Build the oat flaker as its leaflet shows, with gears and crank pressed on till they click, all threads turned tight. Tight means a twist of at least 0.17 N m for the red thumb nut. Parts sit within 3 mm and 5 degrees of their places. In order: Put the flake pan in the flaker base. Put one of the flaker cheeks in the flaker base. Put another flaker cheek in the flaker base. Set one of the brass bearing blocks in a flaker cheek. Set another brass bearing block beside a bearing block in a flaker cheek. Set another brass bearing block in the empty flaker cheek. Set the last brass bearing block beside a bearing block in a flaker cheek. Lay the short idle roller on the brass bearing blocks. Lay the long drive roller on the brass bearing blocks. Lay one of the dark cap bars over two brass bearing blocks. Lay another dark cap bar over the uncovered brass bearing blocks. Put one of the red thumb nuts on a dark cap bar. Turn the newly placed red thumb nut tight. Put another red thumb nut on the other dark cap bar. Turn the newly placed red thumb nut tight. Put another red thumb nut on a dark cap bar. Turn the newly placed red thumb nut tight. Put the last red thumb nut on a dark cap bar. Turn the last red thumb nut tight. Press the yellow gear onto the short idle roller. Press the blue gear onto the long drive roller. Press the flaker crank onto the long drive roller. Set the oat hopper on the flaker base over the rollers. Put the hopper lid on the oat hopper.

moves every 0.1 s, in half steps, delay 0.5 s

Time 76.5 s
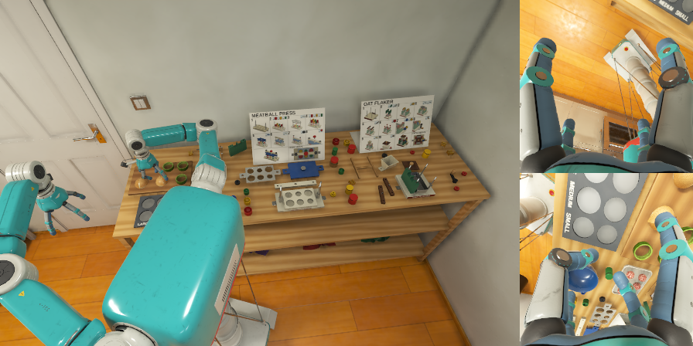C550 R365740455499600500536500593029t500479623i571500623m500521623r429500623e430700481 L325698377500600500526500597126t500573623i573500623m500427623r427500623e342660309

B553498578
B542500564
R509496500 B528502541
R514494503 B513503517
L515492505 B498505501
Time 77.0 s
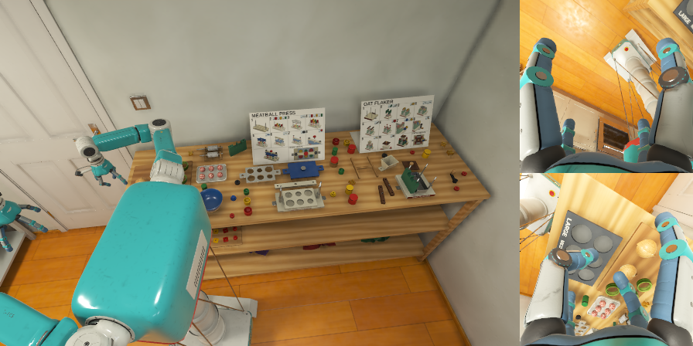C550 R315741446500600500518500598029t500479623i571500623m500521623r429500623e375701483 L291699361500600499507501600126t500573623i573500623m500427623r427500623e321660298

R512494504 B482505497
R508496504 B467505499
L509494501 B455504503
B447504506
B442503506
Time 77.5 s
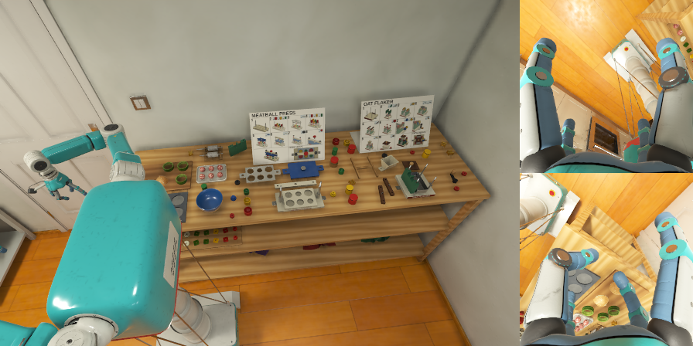C550 R279741430501600500500500600029t500479623i571500623m500521623r429500623e333700478 L270700342501600500489500599126t500573623i573500623m500427623r427500623e312660286

B440502508
B442502508
B448501508
B458501509
B470501510
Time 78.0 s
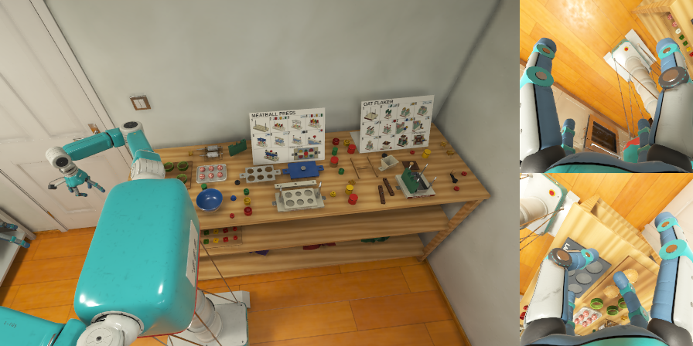C550 R301741434500600500502500600029t500479623i571500623m500521623r429500623e356700481 L290699347501600500491500600126t500573623i573500623m500427623r427500623e330660289

B484501510
hold
hold
hold
hold
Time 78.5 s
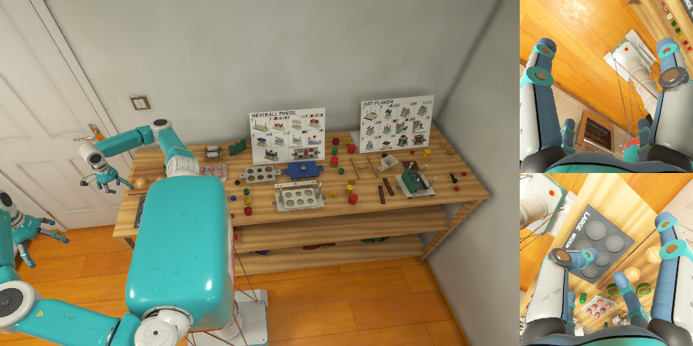C550 R331741437500600500503500600029t500479623i571500623m500521623r429500623e385700484 L320699350500600500492500600126t500573623i573500623m500427623r427500623e359660292

hold
hold
hold
hold
hold
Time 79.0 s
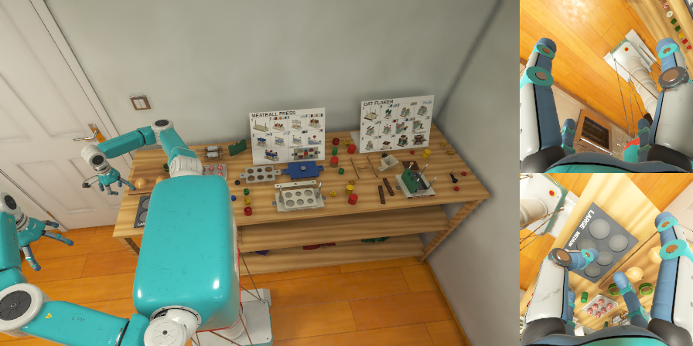C550 R332741435500600500501500600029t500479623i571500623m500521623r429500623e386700483 L322700348501600500490500599126t500573623i573500623m500427623r427500623e364660291

B500500500
Re499514496
Re497530492
Re499542490
Re497544486
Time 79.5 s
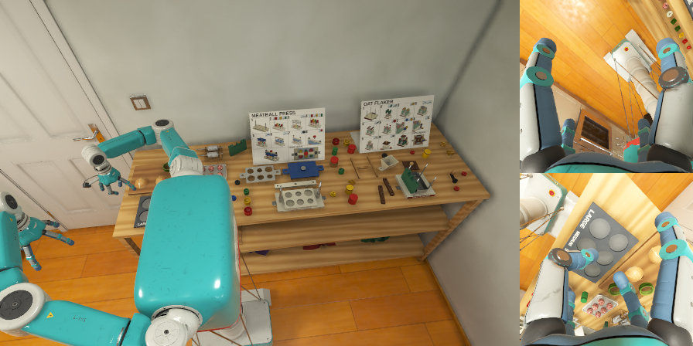C550 R332741436500600500501500600029t500479623i571500623m500521623r429500623e386700483 L322699348501600500490500599126t500573623i573500623m500427623r427500623e364660291

hold
hold
hold
R506494504
R512490511500498500500e514482514
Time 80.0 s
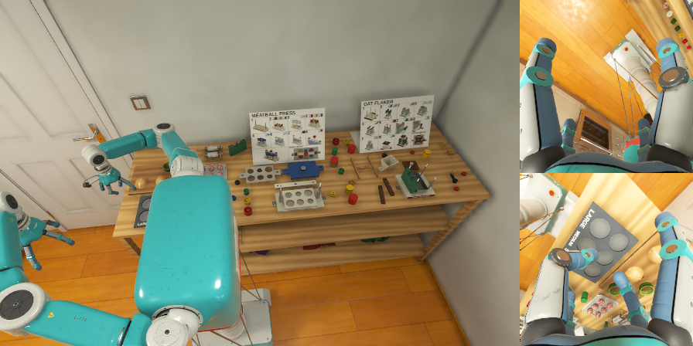C550 R332741436500600500501500600029t500479623i571500623m500521623r429500623e386706482 L322699348501600500490500600126t500573623i573500623m500427623r427500623e364660291

R526490525500496500500e532458529
R539494539500494500500e556436544
R556504557500492500500e578438547
R566512566500492500500e596452544
R562512563500492500500
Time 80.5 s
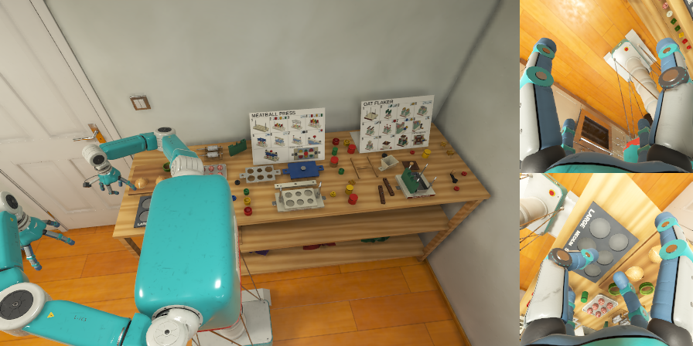C550 R333741436500600500501500600029t500479623i571500623m500521623r429500623e386709481 L322699348501600500490500600126t500573623i573500623m500427623r427500623e364660291

R553510553500492500500
R547510549500492500500e569468514
R552514552499492498500e572520513
R559516558499492498500e577552509
R563516565500492500500
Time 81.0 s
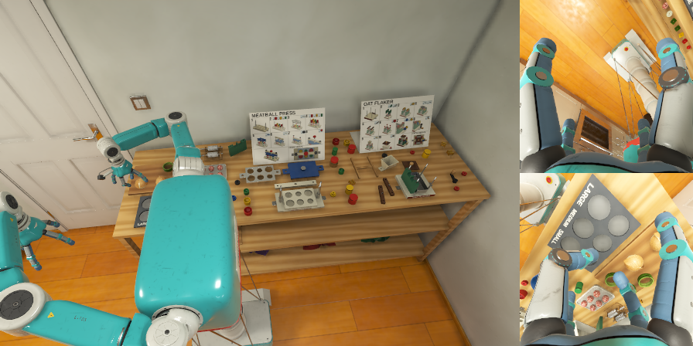C550 R344741448500600500495500600029t500479623i571500623m500521623r429500623e403695491 L323699348501600500490500600126t500573623i573500623m500427623r427500623e364660291

R570516571502492499500
R573516574502490499500
R573518574502490499500
R573518574501490497500
R573518574501490497500e581512478
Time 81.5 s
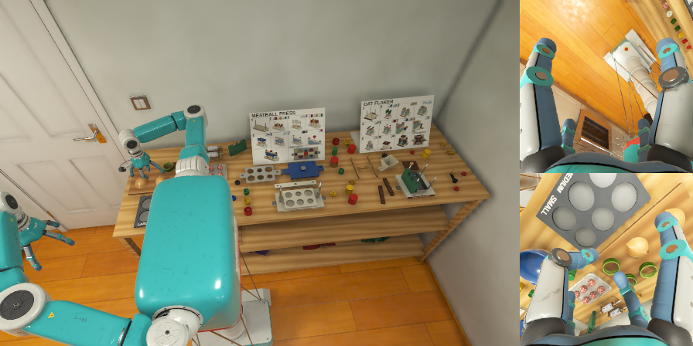C550 R358745462500600499487501599029t500479623i571500623m500521623r429500623e424693495 L322699348501600500490500600126t500573623i573500623m500427623r427500623e364660291

R572518572500490500500e578504475
R572518572500490500500e569504473
R572520572499490498500
R572518572502488499500
R572518572502488499500e546516473
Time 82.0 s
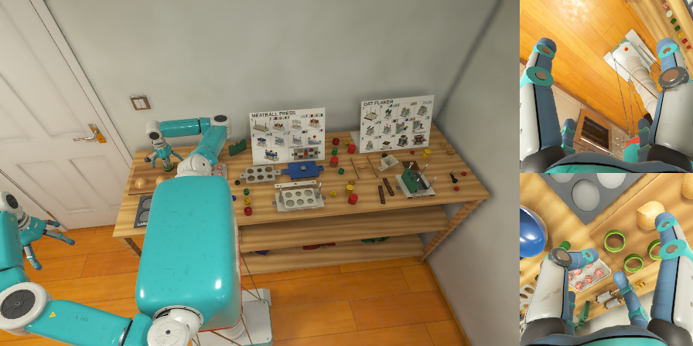C550 R378751482500600500478500598029t500479623i571500623m500521623r429500623e449705492 L323699348501600500490500600126t500573623i573500623m500427623r427500623e364660291

R572518572500490500500e535528473
R570518573500490500500e527514480
R570518573499488498500e524506483
R572518572499488498500e512520485
R571518570500490500500e508522487
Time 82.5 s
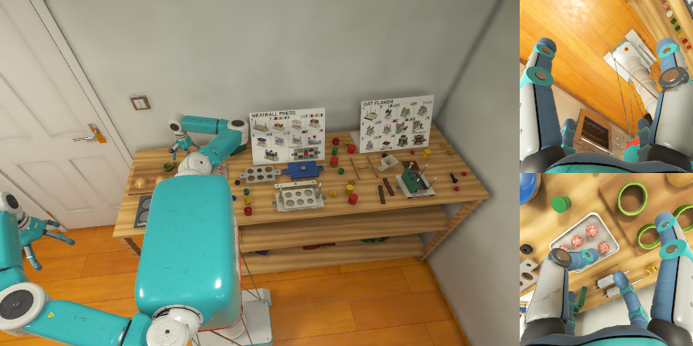C550 R397756502500600500468500595029t500479623i571500623m500521623r429500623e468706484 L323699348500600500490500600126t500573623i573500623m500427623r427500623e364660291

R570518571500490500500e504506494
R570518571500490500500e498492505
R570516571502488499500
R570518571502488499500
R567518570500490500500
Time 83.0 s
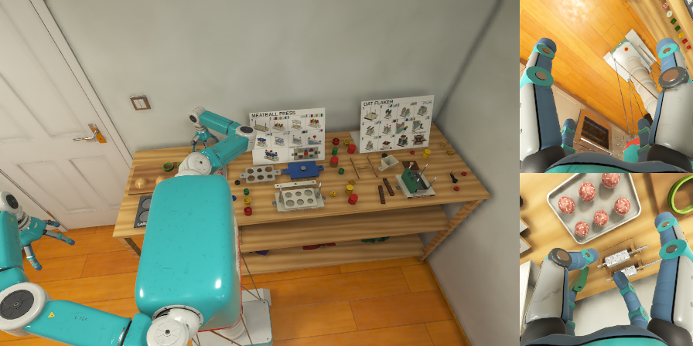C550 R417762522500600499459501591029t500479623i571500623m500521623r429500623e475711478 L323699348500600500490500600126t500573623i573500623m500427623r427500623e364660291

R564520567500490500500
R555524555502492499500
R541528539502494499500
R526524525500496500500
R512518511
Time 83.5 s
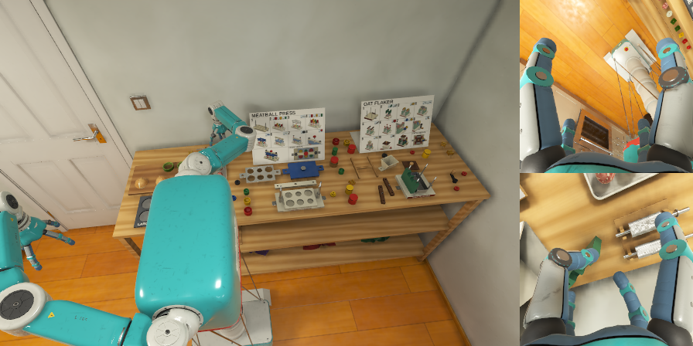C550 R436767542500600500450500587029t500479623i571500623m500521623r429500623e473710480 L323699348500600500490500600126t500573623i573500623m500427623r427500623e364660291

R505512502
hold
hold
R500498500
hold
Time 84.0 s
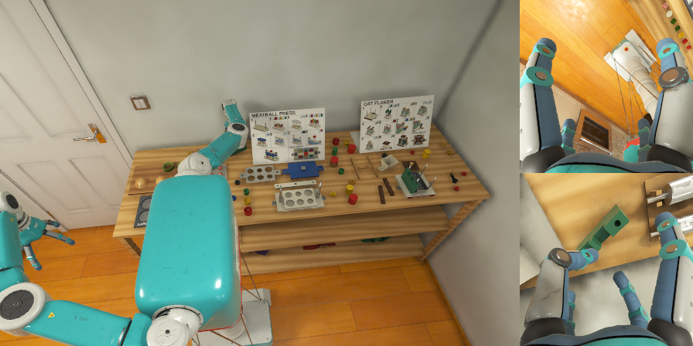C550 R449774555499600500445500583029t500479623i571500623m500521623r429500623e464710485 L323699348500600500490500600126t500573623i573500623m500427623r427500623e364660291

hold
hold
R499498498
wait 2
R500498500
hold
R502498499
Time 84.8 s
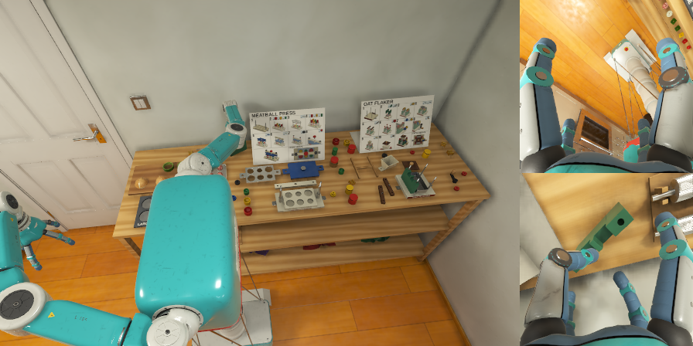C550 R449776555499600500445500583029t500479623i571500623m500521623r429500623e463711485 L323699348500600500490500600126t500573623i573500623m500427623r427500623e364660291

R506506494
R512514487500498500500
R514526486
R511536490
R506540494
R503538497
R502528499
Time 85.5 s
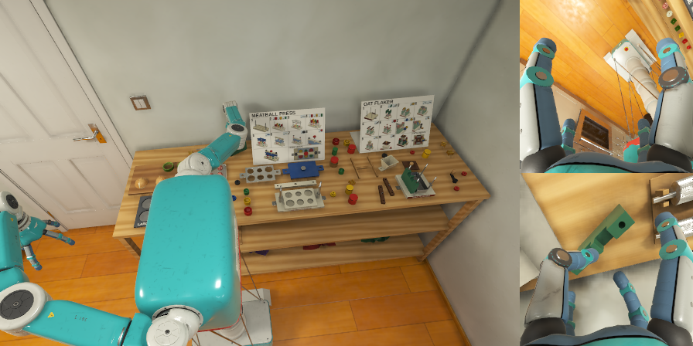C550 R450777554499600500444500583029t500479623i571500623m500521623r429500623e464712484 L323699348500600500490500600126t500573623i573500623m500427623r427500623e364660291

R502514499
R500504500
hold
hold
hold
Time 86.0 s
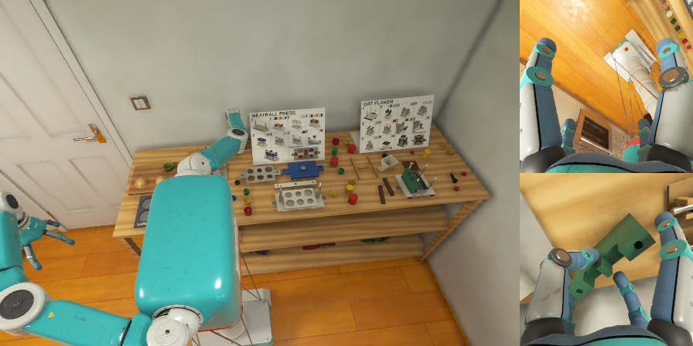C550 R452787552499600500444500583029t500479623i571500623m500521623r429500623e464716483 L323699348500600500490500600126t500573623i573500623m500427623r427500623e364660291

Rt500506501i496500500m500494501r505500500
Rm500494501
Rt500505500i496500500m500494500r505500500
Ri495500499r506500499
Ri494500499r507500499
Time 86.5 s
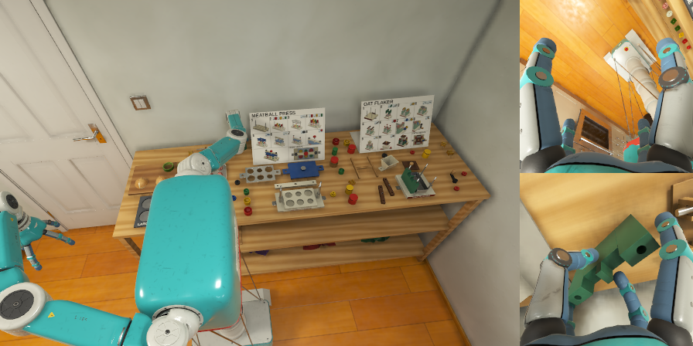C550 R452789552499600500444500583029t500479623i571500623m500521623r429500623e463718483 L323699348500600500490500600126t500573623i573500623m500427623r427500623e364660291

Ri494500500r505500500
Ri496500500r504500500
Ri493500500r506500501
Ri490500500r509500501
Ri487500500r510500501
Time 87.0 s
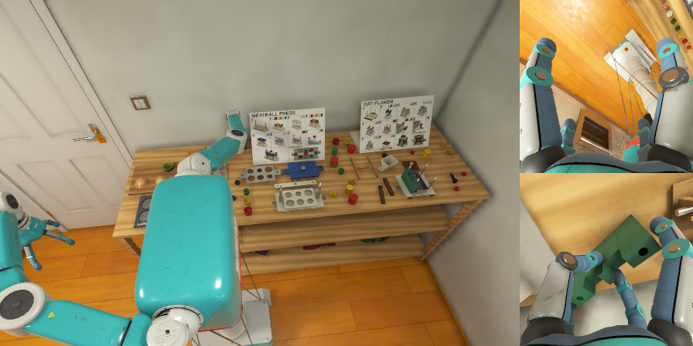C550 R452788552499600500444500583018t500485623i565500623m500515624r436500623e463717483 L323699348500600500490500600126t500573623i573500623m500427623r427500623e364660291

Ri485500500r513500501
Ri484500501r515500501
Rt500504500i497500501m500495500r502500501
R500488500t500505500m500494500
R497476499500498500500t500501500m500496500
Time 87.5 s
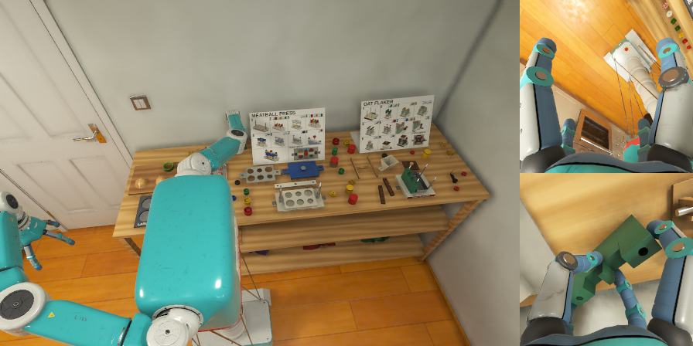C550 R452789552499600500444500583018t500485623i562500622m500515623r438500623e463717483 L323699348500600500490500600126t500573623i573500623m500427623r427500623e364660291

R490460495500496500500t500505497i485500502m500490495r515500502
R479446488500492500500t500512493i473500501m500481488r526500501
R464434481500488500500t500517489i465500498m500475482r534500499
R448428474500484500500t500516490m500477483r534500499
R436426468500480500500m500477484
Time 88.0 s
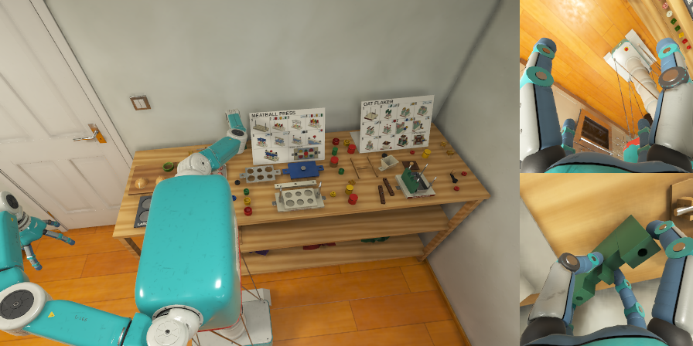C550 R452787552499600500444500583015t500486624i561500622m500514625r437500623e463717483 L323699348500600500490500600126t500573623i573500623m500427623r427500623e364660291

R430426463500478500500i467500498r533500499e510488499
R428426464500478500500t500514491e499494503
R428426464500478500500
R428426464500478500500
R430428463498478501500
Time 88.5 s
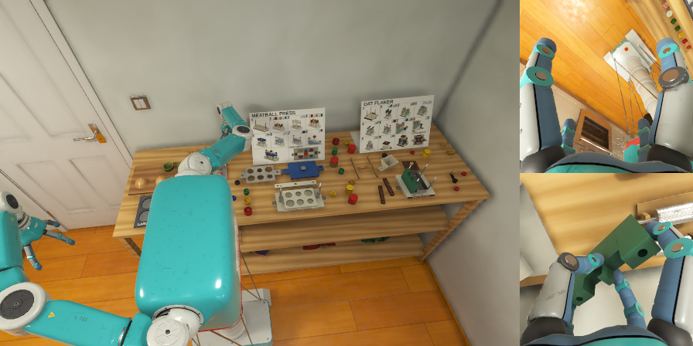C550 R442771547500600500435500576012t500487622i560500623m500513623r438500623e470711481 L323699348500600500490500600126t500573623i573500623m500427623r427500623e364660291

R427434462498478501500
R423444461500478500500
R415460458500478500500
R412476455500478500500e461482520
R407488454499478503500e453478523
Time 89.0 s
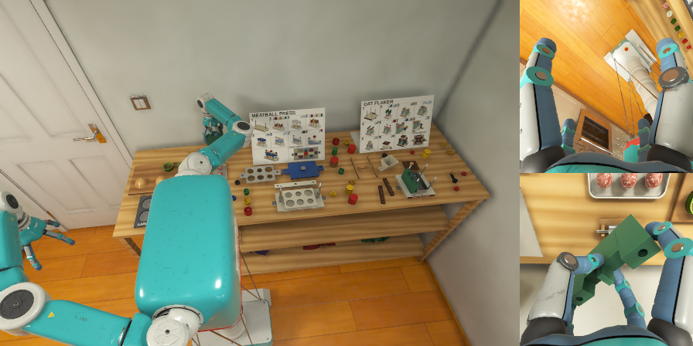C550 R422752537500600501420500560012t500487622i560500623m500513623r438500623e470707482 L323699348500600500490500600126t500573623i573500623m500427623r427500623e364660291

R407494452498478501500
R404496451500476500500t500514492m500478485r532500499
R404498449501476502500
R404498451501478502500
R404496451500478500500
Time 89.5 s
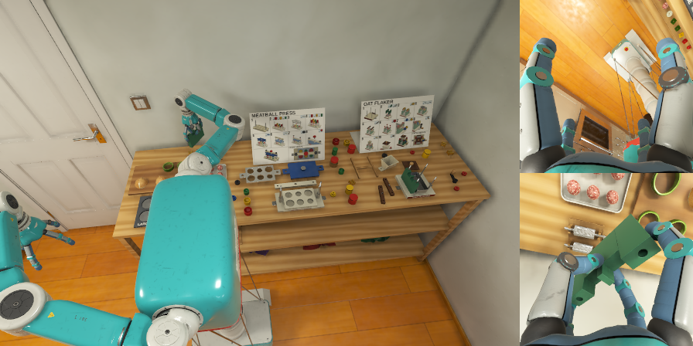C550 R399741526501600500409500542012t500487622i560500623m500513623r438500623e462701488 L323699348500600500490500600126t500573623i573500623m500427623r427500623e364660291

R404496451498478501500
R406498450498478501500
R406496450501478502500e418470501
R409496452501478502500t500513493i468500498m500478486e418472495
R419496457499480503500e421482492
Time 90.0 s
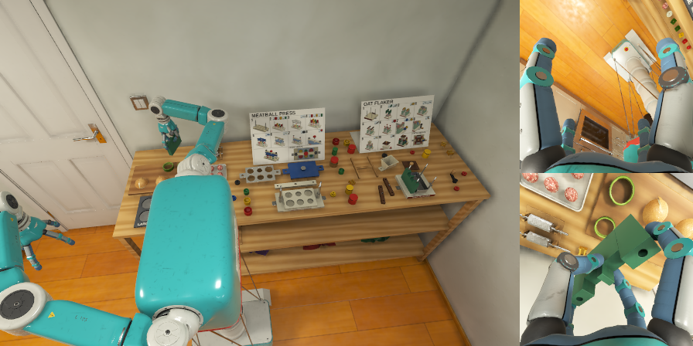C550 R373741512500600500402500522012t500487622i560500623m500513623r438500623e445697494 L323699348500600500490500600126t500573623i573500623m500427623r427500623e364660291

R427496462498482501500e428504489
R444496469500486500500e444514490
R460496478501490502500e463512492
R481496488e477508495
Re493506498
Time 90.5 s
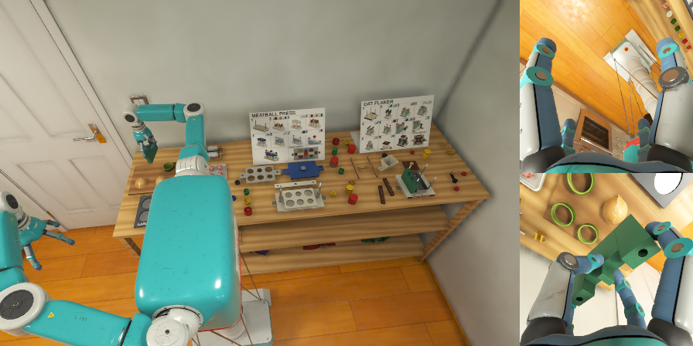C550 R347741499501600500400501501012t500487622i560500623m500513623r438500623e421689495 L323699348500600500490500600126t500573623i573500623m500427623r427500623e364660291

hold
hold
hold
B497500499
B492500497
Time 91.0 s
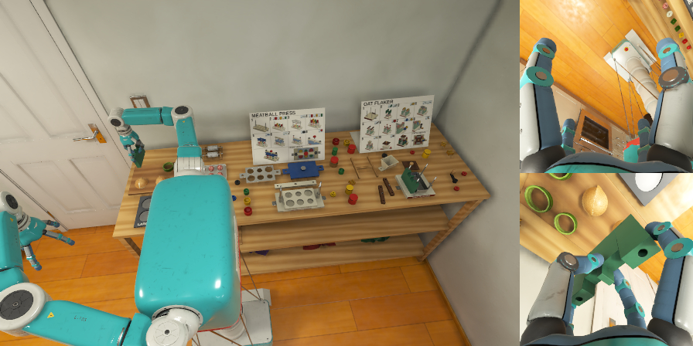C550 R335741493500600500400500492013t500487622i560500623m500513623r438500623e408691492 L322699348500600500490500600126t500573623i573500623m500427623r427500623e364660291

R504496501 B485500495
B478500492
B472500490
B465500488
Rt500512493i469499498m499479486r531499499 B459500485
